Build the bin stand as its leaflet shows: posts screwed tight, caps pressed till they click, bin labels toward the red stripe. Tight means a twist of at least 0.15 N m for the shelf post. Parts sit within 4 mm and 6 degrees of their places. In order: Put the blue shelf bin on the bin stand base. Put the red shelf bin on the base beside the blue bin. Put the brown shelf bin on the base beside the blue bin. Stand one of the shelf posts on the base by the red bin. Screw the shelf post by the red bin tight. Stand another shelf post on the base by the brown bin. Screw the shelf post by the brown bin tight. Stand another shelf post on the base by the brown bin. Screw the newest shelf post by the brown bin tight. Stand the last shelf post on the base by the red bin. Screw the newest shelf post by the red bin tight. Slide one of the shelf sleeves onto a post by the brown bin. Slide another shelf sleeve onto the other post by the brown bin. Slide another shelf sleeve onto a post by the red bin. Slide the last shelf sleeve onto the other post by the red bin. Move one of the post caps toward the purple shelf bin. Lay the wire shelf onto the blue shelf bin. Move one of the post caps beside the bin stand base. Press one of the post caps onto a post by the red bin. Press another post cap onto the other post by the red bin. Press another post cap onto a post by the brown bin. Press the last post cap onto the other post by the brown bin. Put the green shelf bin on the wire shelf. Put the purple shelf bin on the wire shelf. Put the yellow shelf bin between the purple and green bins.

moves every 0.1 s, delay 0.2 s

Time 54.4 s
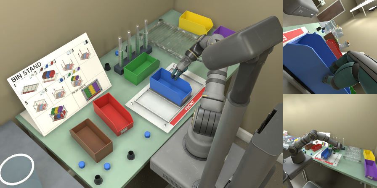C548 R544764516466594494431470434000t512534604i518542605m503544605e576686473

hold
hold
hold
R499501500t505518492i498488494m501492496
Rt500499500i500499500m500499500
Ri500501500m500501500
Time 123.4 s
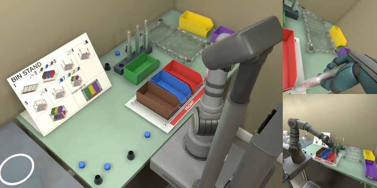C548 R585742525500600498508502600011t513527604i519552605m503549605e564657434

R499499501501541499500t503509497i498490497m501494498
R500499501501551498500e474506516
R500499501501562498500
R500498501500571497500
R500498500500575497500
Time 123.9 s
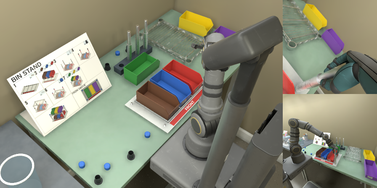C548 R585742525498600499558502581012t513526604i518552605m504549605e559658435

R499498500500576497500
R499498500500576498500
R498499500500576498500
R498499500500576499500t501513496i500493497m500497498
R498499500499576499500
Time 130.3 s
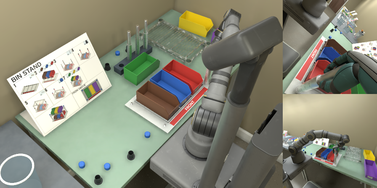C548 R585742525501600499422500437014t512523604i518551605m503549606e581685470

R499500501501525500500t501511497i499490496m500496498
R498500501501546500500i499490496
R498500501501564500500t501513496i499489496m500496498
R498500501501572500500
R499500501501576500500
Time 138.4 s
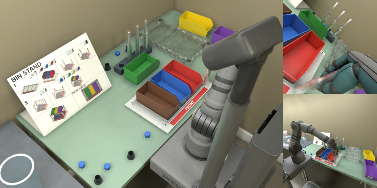C548 R583746526501600501431500573015t513518605i518545606m503546605e578663444

Rt502526491m501487494
Ri496489495
R499503500499501500500
R499507499499504500500
R499510500499513500500t505526491
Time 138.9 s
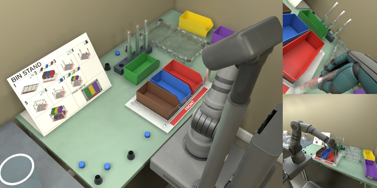C548 R584745526501600501431500573012t512520604i522541604m507547607e578663444

R500511500498531500500
R501511501498547501500
R502510500498556501500t504526491m496487494
R502511499499557500500
R503511499499553500500
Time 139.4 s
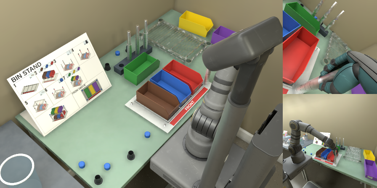C548 R584746526501600501451499587011t511520604i522540604m508547606e575661441

R503510500500547500500
R502510500501541501500
R501510500501538501500
R501510499501540500500
R502510499500544500500
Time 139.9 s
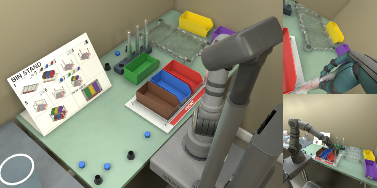C548 R584746526501600499518500598009t513521604i522540604m500545606e565658436

R502509499501549499500
R503509498501556499500
R503509497501561499500
R502509497501560499500
R502509497501555499500
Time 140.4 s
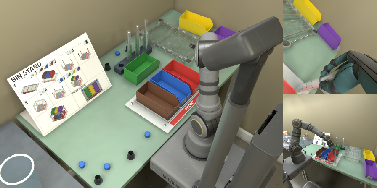C548 R585746526500600499569501572009t512522604i522540604m500545606e554660440

R501509497501550499500
R500509496501548499500
R500509496501547499500
R499509496500547499500
R499509496500546499500
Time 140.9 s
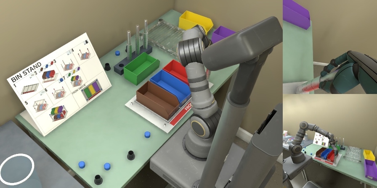C548 R586746526500600500600500508009t512521604i522540604m500545606e543667451

R498509496500546499500
R498509495500547499500
R497509495500547499500
R496509496500547499500
R496509496500544499500
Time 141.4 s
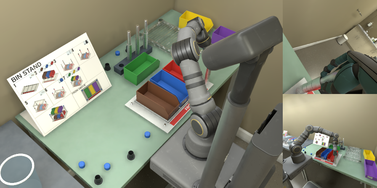C548 R586746525500600500586500450009t507521604i522539603m500545606e541678463

R496508497500533499500
hold
R497508499
hold
hold
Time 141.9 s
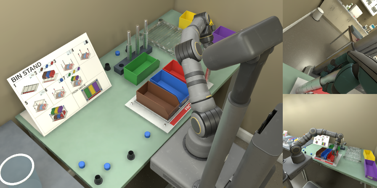C548 R586746524500600500551500414007t504522603i522539603m501545606e545686472

hold
R498504500t506512498i496496498m502494498
R499500500500500499500t501500500i500501500m500499500
R499498500t500499500m500501500
R499497500501498499500t501499500i501501500m500502500
R499493500501488499500t501499500i501501500m499503500
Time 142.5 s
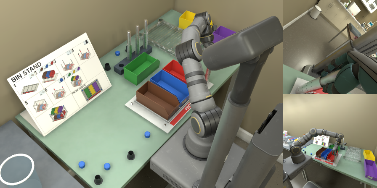C548 R586746524500600500549500413010t503521603i521541604m501545606e546686472

R499490500500479499500t501498500i501503500m499504500
R499490500500479499500t505493501i501516501m500513500
Rt508488501i499521500m501515499
Rt508491501i497520500m501513499
Rt505497500i496510500m502507499
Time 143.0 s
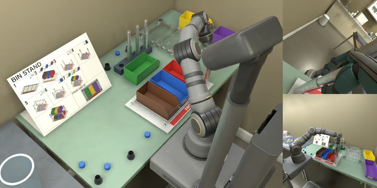C548 R586743524501600501564500423022t506516604i523549605m500553606e543683469

Rt502503500i497503501m503503500
Rt501505500i497500501
Rt501505500
hold
hold
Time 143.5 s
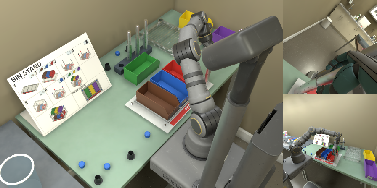C548 R586743524501600501567500425038t512513604i519563605m503563605e543682468

R500501500
hold
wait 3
R499490500
R499479500
R500462500
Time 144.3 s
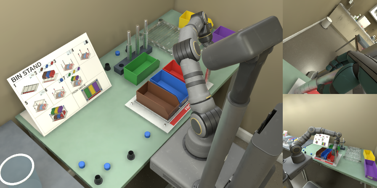C548 R586743524501600501567500425035t513516604i518563605m504563605e543682468

R498450500500498500500
R485447498500491500500
R469453496500481500500
R450467494500470500500
R439480493499462500500
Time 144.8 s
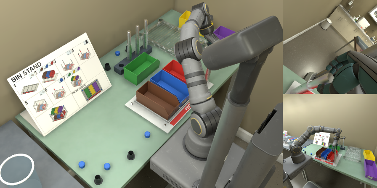C548 R585730524501600501568500427035t513516604i518563605m504563605e544678465

R432490492499457500500
R429496492499455500500
R428498491500455500500
R427500491500455500500
R427500491500455500500
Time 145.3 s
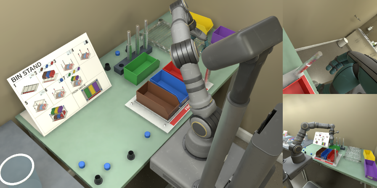C548 R563721521500600501594500467035t513516604i518563605m504563605e538668449

R427500492499455500500
R427500492499455500500
R428500492499455500500
R428500492500455500500
R428499492500455501500
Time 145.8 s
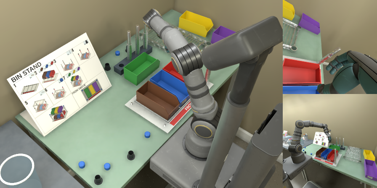C548 R535721518500600501596500527035t513516604i518563605m504563605e538662436

R428499492500455501500
R428499492500455501500
R428500492500455500500
R428500492500455500500
R428500492500455500500
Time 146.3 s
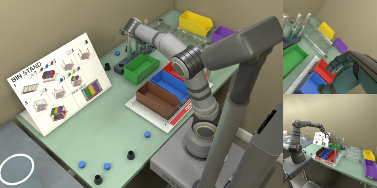C548 R507721515500600500564500577035t513516604i518563605m504563605e539661431

R428499492500455501500
R428499492500454501500
R428500492500454501500
R428500493500455501500
R429500493500455501500
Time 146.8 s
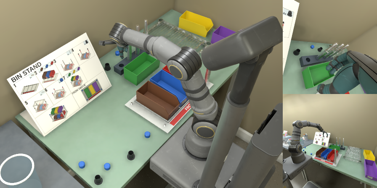C548 R478721511500600500508500600035t513516604i518563605m504563605e535663431

R432500494500457501500
R438500495500460501500
R445500496500465501500
R454500497500470501500
R463500498500477501500
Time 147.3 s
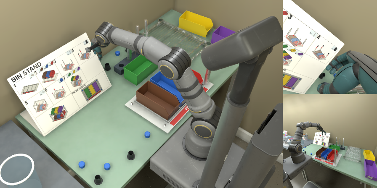C548 R451721508501600500451501587035t513516604i518563605m504563605e528669438

R472500499500482501500
R483500500
R492500500500494501500
hold
R500499501
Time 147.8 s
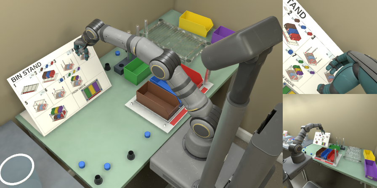C548 R436721507501600500426500567035t513516604i518563605m504563605e522677446

hold
hold
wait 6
B500498500
B500492500
B500482500
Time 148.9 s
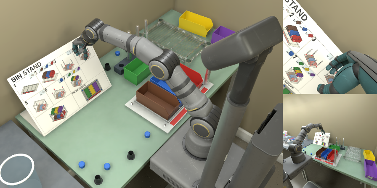C548 R435721507500600500425500566035t513516604i518563605m504563605e521678447

B500471500
B500462500
B500454500
B500447500
B499440500
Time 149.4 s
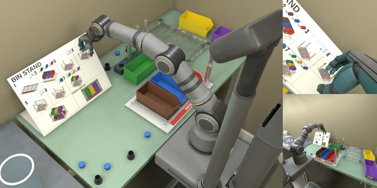C548 R443721515500600500425500566035t513516604i518563605m504563605e528678455

B499434500
B500430500
B500428501
B500427501
R501499500 B500427500
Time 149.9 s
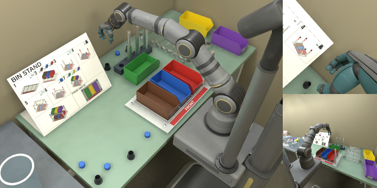C548 R463720538500600500425500566035t513516604i518563605m504563605e549678478

B500428500
B499431500
B499436500
B500442500
B500448500
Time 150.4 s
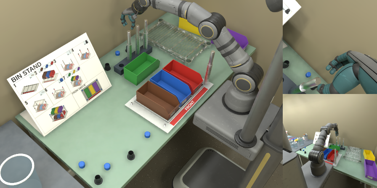C548 R488721566500600500425500566035t513516604i518563605m504563605e574678506

B500456500
B500464500
B500474500
B500484500
hold
